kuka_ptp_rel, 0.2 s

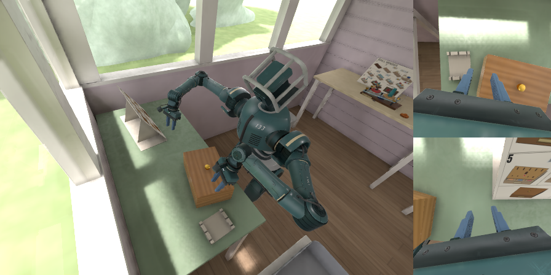R joints 105 82 -101 116 -90 81 17, 413 -372 154, 20 6 -98, 29 -96 0, 40. L joints 96 51 -77 127 -96 91 62, 417 157 234, 37 -9 -92, -22 -98 1, 40. Torso joints 377. Base. Camera 723 483 949, -41 -58 -70, -86 51 8

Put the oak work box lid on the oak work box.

END
